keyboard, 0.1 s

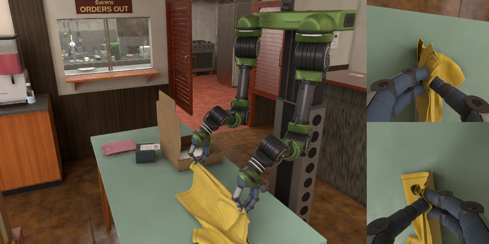R 52 642 1223, -16 98 -7, 91 18 37, 0, tips 0 -8 144, 12 5 146, -12 5 146. L 198 641 870, -16 99 -7, -91 -17 -37, 0, tips 0 9 145, 12 -7 147, -12 -8 147. Base. Camera 805, -1 34 94, 100 2 0

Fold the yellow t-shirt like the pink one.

R> d5 f6 w2 j1 L> d5 f6 w3 j1
